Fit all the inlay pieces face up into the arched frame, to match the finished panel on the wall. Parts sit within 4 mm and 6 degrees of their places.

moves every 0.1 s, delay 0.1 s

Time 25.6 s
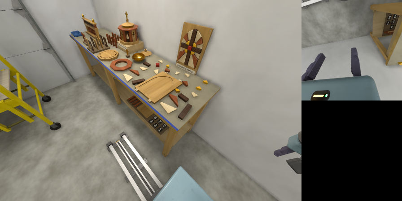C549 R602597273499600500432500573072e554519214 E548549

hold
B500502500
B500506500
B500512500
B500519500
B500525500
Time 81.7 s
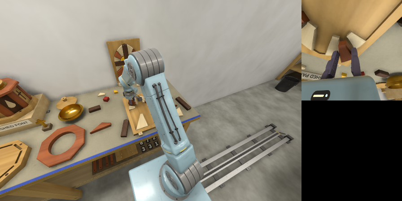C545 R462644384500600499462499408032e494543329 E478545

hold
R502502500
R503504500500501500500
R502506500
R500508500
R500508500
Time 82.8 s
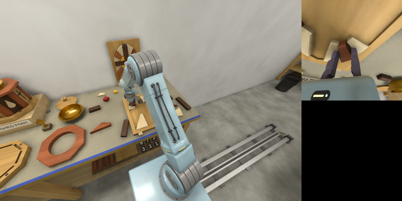C545 R463650384500600499461499408032e493545331 E478545

hold
hold
hold
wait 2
R499497499
R497494499500498500500
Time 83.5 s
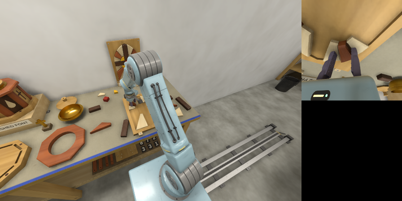C545 R463650384500600499461499408039e493545331 E478545

R491489503500494501500
R482486509501489502461
R468490516504480504500
R456495522506472506500
R448499526508468508500
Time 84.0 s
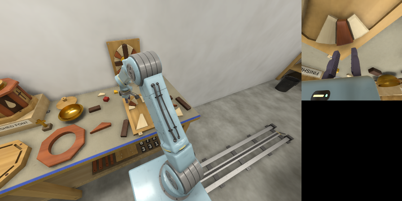C545 R452644389495600502484502401024e493546332 E478545

R446499527510467508500
R445500527512467508500
R443500528513465508500
R443500528515466507500
R443499529517467506500
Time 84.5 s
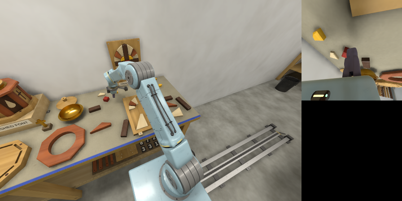C545 R419644405474595514549526417000e485562345 E478545

R442499528519467506500
R445500527520469505500
R448501526520471504500
R453504523518475503500
R463508519515481502500
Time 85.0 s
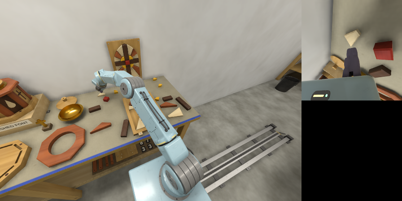C545 R392644418457587525578550463000e476581352 E478545

R473511513512486502500
R485509507507492502500
R494505503503497501500
R499502501
hold
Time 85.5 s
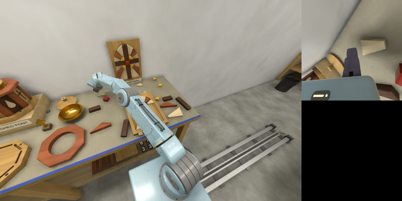C545 R382648422450581529582556486000e468598353 E478545

hold
hold
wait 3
R500504500502502497500
R499508500504503495500
R498510499503502497500
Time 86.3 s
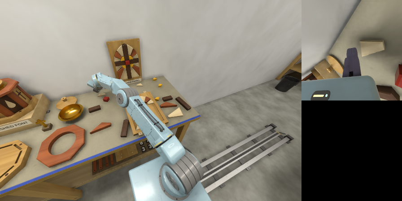C545 R382649423452582531583554485000e467598353 E478545

R500511500
R501509501
R501507500
R502504500500500499500
R506501499499499498500
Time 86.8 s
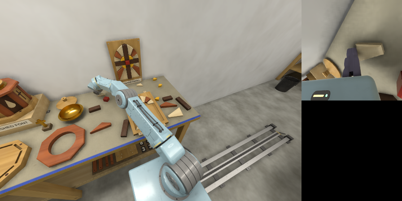C545 R382654422454582533584553485000e466599352 E478545

R513500497497499496500
R521500497496499493500
R526501495494498491500
R529501494493497490500
R530500495493498490500
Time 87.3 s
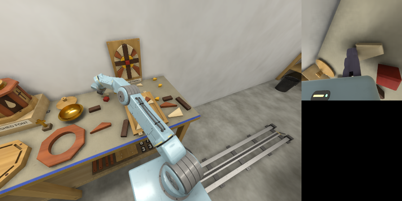C545 R394654420465590525591539484000e471593354 E478545

R529501494494499491500
R530502494494498491500
R530501495493498490500
R527501495493499490500
R523501495494500492500
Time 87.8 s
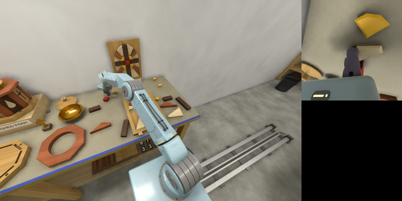C545 R410655418481597513596521483000e476587355 E478545

R516500497496500495500
R509499499498500497500
R502492499
R499484499499501499500
R500479499499506500500
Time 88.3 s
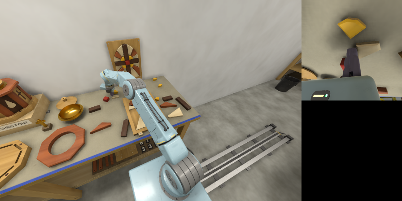C545 R415652417487599509597515482000e477586355 E478545

R504480498498512500538
R509485497496521500500
R512492496494530499500
R515498495494535499500
R515499494494537499500
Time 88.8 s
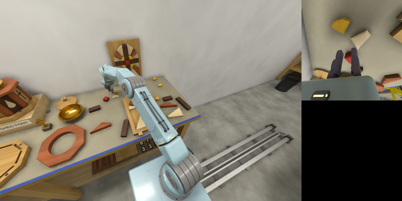C545 R420645415491599506580511441036e478579352 E478545

R516499494494538498500
R515501494495537497500
R514502494496536497500
R513504495496533497500
R510506496497525498500
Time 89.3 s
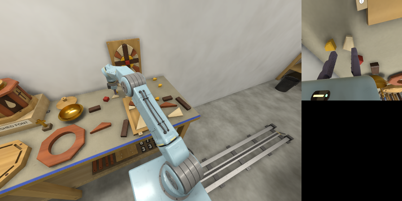C545 R428645412498600500525501403038e478575350 E478545

R507508497499516498500
R503507499500508499500
R501505500
hold
hold
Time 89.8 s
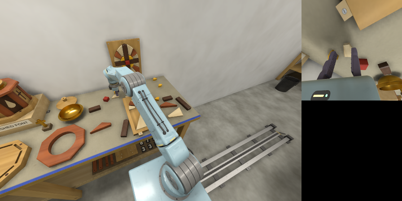C545 R430648411500600499509499400038e478575350 E478545

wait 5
R497502499500501500500
R495505498
R493508498500501500500
R494510499
R496512499
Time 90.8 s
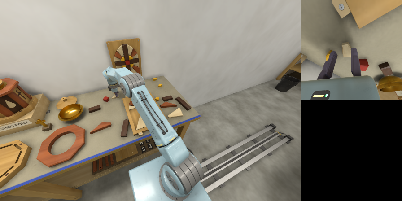C545 R428650411500600499508500400038e477577350 E478545

R499513499
R500510499
R500505500
R500502500
R500500500500500500487
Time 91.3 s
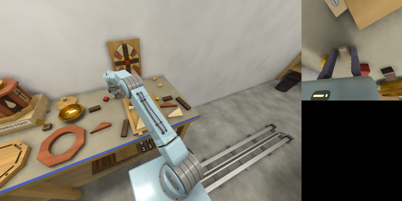C545 R427655410500600499508499400038e476579350 E478545

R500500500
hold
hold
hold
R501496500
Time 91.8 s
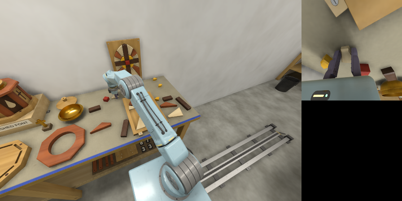C545 R427656410500600499508499400028e476579350 E478545

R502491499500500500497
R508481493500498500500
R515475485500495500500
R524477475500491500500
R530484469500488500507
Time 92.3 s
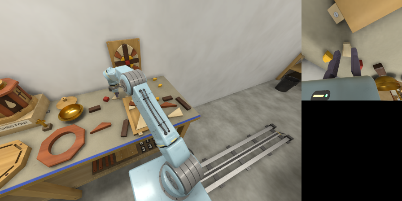C545 R431647406500600500513500401027e479571348 E478545

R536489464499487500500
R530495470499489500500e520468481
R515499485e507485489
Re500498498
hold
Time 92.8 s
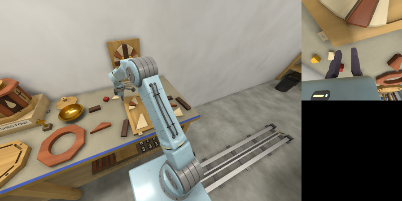C545 R445644392500600499530499405025e490552338 E478545

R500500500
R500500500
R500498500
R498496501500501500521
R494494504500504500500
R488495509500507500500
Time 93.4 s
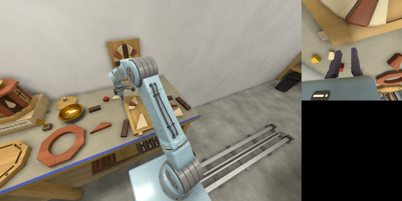C545 R444643393500600499529499404025e490552338 E478545

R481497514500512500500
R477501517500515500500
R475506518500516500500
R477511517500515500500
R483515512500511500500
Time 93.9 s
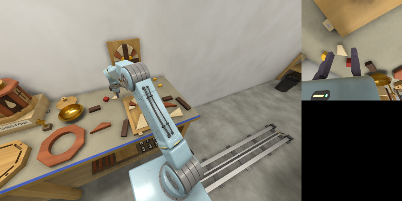C545 R433643401500600499504499400046e480564343 E478545

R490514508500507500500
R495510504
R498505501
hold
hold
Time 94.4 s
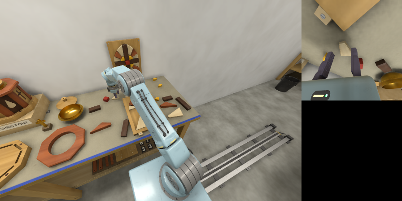C545 R429648404500600499495499400046e477569345 E478545

hold
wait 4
R497503501
R495506503
R493509504500501499500
R494510504
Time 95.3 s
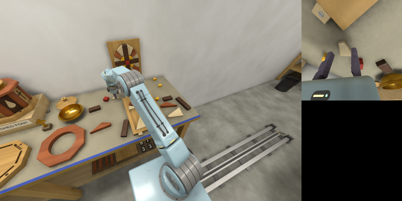C545 R427650405500600499495499400046e475572346 E478545

R496512502
R499512501
R500510500
R500506500500500500483
hold
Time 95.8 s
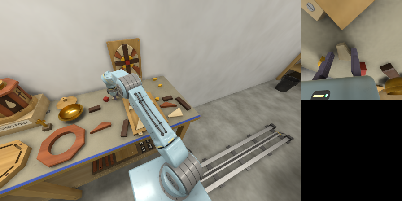C545 R426655405501600499494499400046e474576347 E478545

hold
hold
hold
R501496500
R502491499500499500497
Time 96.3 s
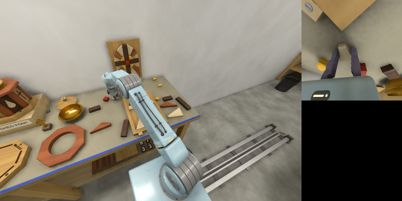C545 R426655405500600499494499400032e474575347 E478545

R508482493500497500500
R515475486500493500500
R525476476500489501500
R533482468500485500500
R539490463500482500500
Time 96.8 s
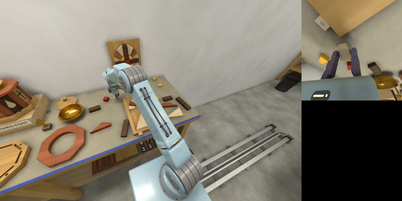C545 R437645396500600499510499401032e484558340 E478545

R542496460500481500500
R544499458500480500500
R546500456500479500500
R544501458499480500500
R541501461499482499500
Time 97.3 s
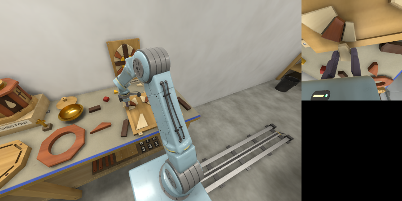C545 R458643375499600500543500410032e498542330 E478545

R534502467499485499500
R524503477500489500500
R513504488500494500500
R505502495
R501501499
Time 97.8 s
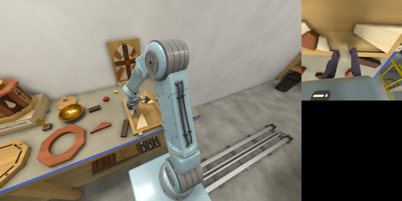C545 R472645362500600500561500421032e509533322 E478545

hold
hold
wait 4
R501503501499500499500
R502505501499501499500
R501507501
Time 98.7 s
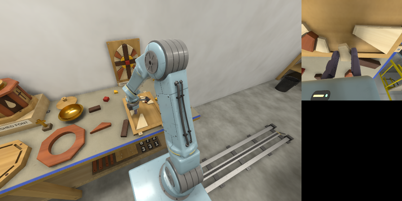C545 R473646362501600499561498421032e508534322 E478545

R500507500
R500509500
R500509500
R500509500
R500508499
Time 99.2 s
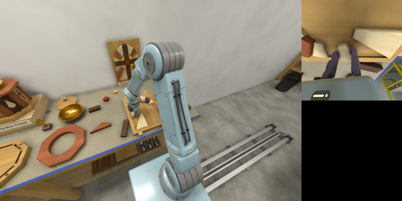C545 R473650363501600499560498420032e507536325 E478545

R500506499
R499503499
hold
R499501499500500500507
R499501500
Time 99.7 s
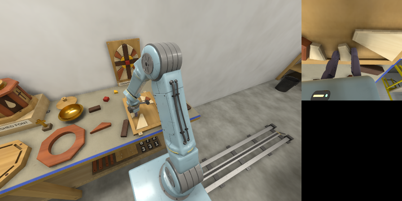C545 R473652362501600499560498420032e506537326 E478545

hold
hold
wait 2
R501497499
R500492498
R498486498
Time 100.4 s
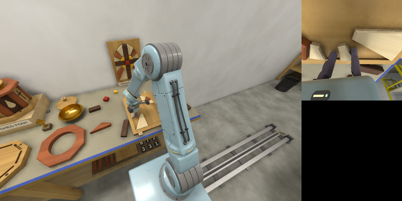C545 R472651362501600499560498420039e506536325 E478545

R493482496500501500521
R482485491500502500500
R469492485500503500500
R457497479500504500500
R450499474500505500500
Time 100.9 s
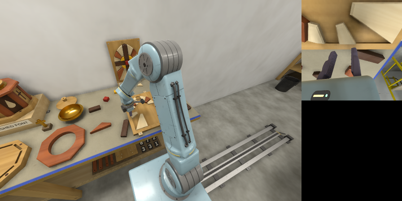C545 R462645357501600499557499418041e504534321 E478545

R447500473500505501500e468506489
R446501473500506501500e467508489
R449501474500506500500
R453502477500505500500
R465503483500503501500
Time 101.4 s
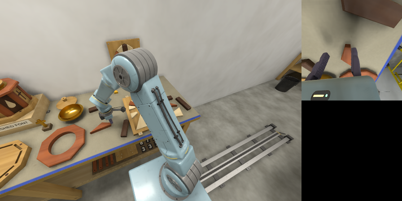C545 R432645341501600499548499412060e485539314 E478545

R477504488500502501500
R489503494
R496502498
R500501500
hold
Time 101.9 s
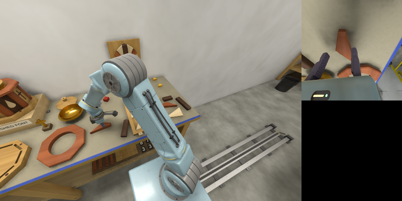C545 R426647338500600499546499411060e481541314 E478545

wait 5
R498502500
R495504499
R494507499
R495508499
R497510499
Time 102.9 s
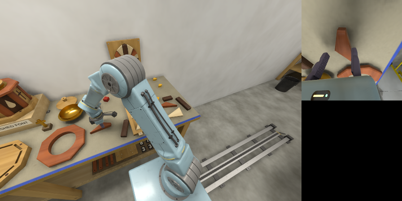C545 R424649337500600499546499411060e478543314 E478545

R499510500
R500507500
R500504500500500500482
R500502500
hold
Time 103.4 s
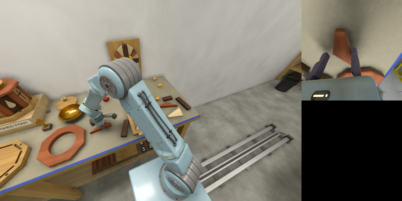C545 R423653337500600499546499411058e477545315 E478545

hold
hold
hold
R500499500500500500495
R501496500
R502491500500499500500
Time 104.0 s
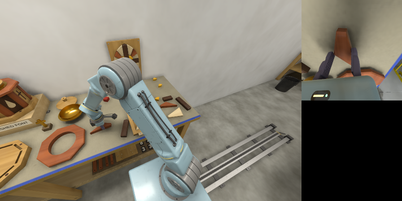C545 R423653337500600499546499411045e477545315 E478545

R509483502500496500500
R518476505500491500500
R532476510500484500500
R544483514500478500500
R552492516500474500500
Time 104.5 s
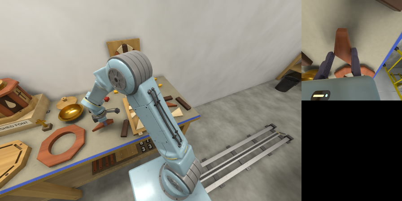C545 R434643341500600499562499422045e491536315 E478545

R554497516500473500500
R556500516500472499500
R555500516500473500500
R553501516500473500500
R548502514500476500500
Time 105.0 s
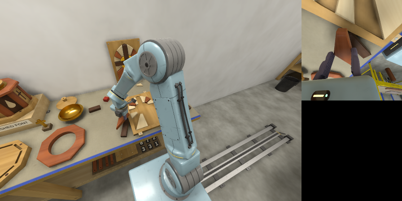C545 R461641348500600499591500458045e507531317 E478545

R536505510500482500500
R525507508500487500500
R512506504500493499500
hold
R500501500
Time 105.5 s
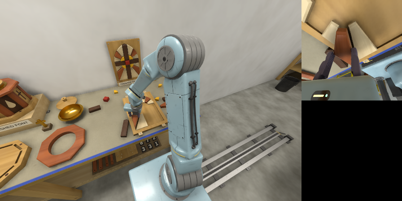C545 R478644354500600499599500487045e517531319 E478545

hold
hold
hold
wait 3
R501501500500499501500
R501503501
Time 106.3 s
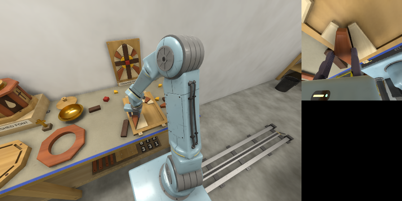C545 R478644354501600499599499487045e516531319 E478545

R501505501
R500506500
R500506500
R500506500
R500506500
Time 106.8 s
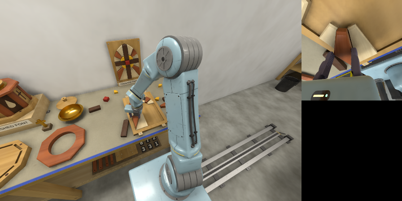C545 R478647354500600499599500488045e516532322 E478545

R500505500
R500504500
R500503500
R500502499
R500501499500500500510
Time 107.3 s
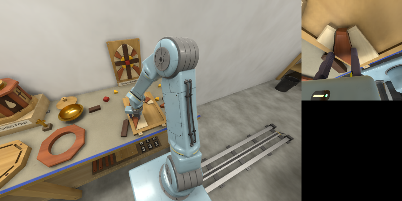C545 R478649354500600499599500488045e515533323 E478545

R500500499500500500506
hold
hold
hold
hold
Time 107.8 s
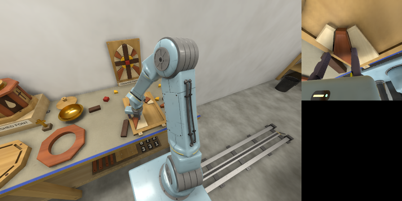C545 R478650354500600499599500488053e515533323 E478545

hold
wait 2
R500498500
R501495500
R502490500
R503488500500501500516
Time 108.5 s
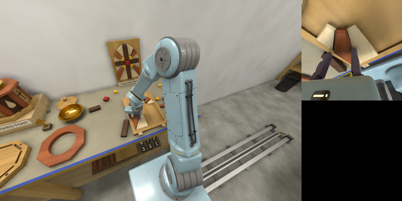C545 R479648354500600499599500488051e515532322 E478545

R509491501500504500500
R519496502499508500500
R534499504499514500500e511495491
R547500505500519500500
R554500506501522500500
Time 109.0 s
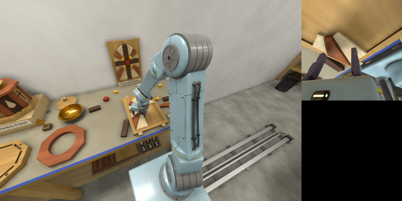C545 R493645355499600499595500468067e522529316 E478545

R558500506500524499500
R560500506500524499500
R559500506500523499500
R559500506500524499500
R559500506500524499500
